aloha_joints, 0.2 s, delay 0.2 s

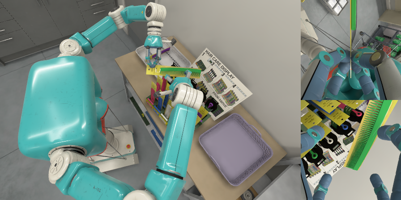R joints 116 61 -87 97 129 -48 13, 487 -51 477, 27 67 -70, 62 43 65, 88, tips 0 -51 123, 51 0 123, 0 50 123, -50 0 123. L joints 85 54 -44 95 -53 84 10, 410 87 452, -18 -66 -73, 57 -67 47, 0, tips 0 6 122, 6 0 122, 0 -6 122, -6 0 123. Torso joints 508. Base. Camera 276 -353 981, 14 44 -89, 97 -23 4
[1.481, 0.938, -0.767, 1.664, -0.920, 1.465, 0.169, 0.00, 0.000, 0.006, 0.122, 0.006, 0.000, 0.122, 0.000, -0.006, 0.122, -0.006, 0.000, 0.123, 2.027, 1.061, -1.510, 1.696, 2.257, -0.839, 0.227, 0.70, 0.000, -0.051, 0.123, 0.051, 0.000, 0.123, 0.000, 0.050, 0.123, -0.050, 0.000, 0.123, 0.508, 0.000, 0.000, 0.000]

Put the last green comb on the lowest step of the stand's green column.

[1.486, 0.904, -0.770, 1.676, -0.938, 1.420, 0.182, 0.00, 0.000, -0.012, 0.109, -0.022, 0.000, 0.100, 0.000, 0.021, 0.101, 0.022, 0.000, 0.099, 2.039, 0.928, -1.540, 1.566, 2.335, -0.847, 0.434, 0.70, 0.000, -0.051, 0.123, 0.051, 0.000, 0.123, 0.000, 0.051, 0.123, -0.050, 0.000, 0.123, 0.508, 0.000, 0.000, 0.000]
